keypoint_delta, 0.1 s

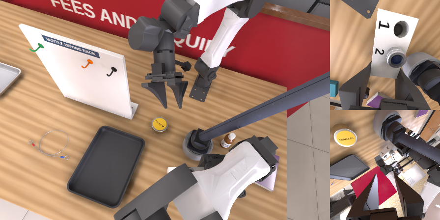R 62 472 299, 10 61 -79, 87 -43 -22, 43. L 160 607 121, -3 100 4, -2 -4 100, 60. Camera 661, 7 86 51, 100 -8 0

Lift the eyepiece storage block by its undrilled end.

R499504469509485483523486500 L500479483498494506489503527
